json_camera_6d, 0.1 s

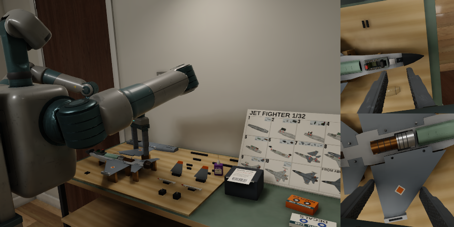R -142 178 1319, 6 98 20, -56 -14 82, 95. L -380 134 1388, 6 98 20, -81 -7 58, 40. Base. Camera 1315, -6 -98 -20
{"right": {"position": [-0.142, 0.178, 1.319], "rotation": [-0.829, 0.160, -0.536, -0.556, -0.135, 0.820], "gripper": 0.095}, "left": {"position": [-0.380, 0.134, 1.388], "rotation": [-0.579, 0.199, -0.791, -0.813, -0.069, 0.578], "gripper": 0.040}, "base": [0.000, 0.000, 0.000]}

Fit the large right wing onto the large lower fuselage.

{"right": {"position": [-0.141, 0.181, 1.319], "rotation": [-0.827, 0.160, -0.539, -0.560, -0.134, 0.818], "gripper": 0.092}, "left": {"position": [-0.380, 0.134, 1.388], "rotation": [-0.579, 0.199, -0.791, -0.813, -0.069, 0.578], "gripper": 0.040}, "base": [0.000, 0.000, 0.000]}
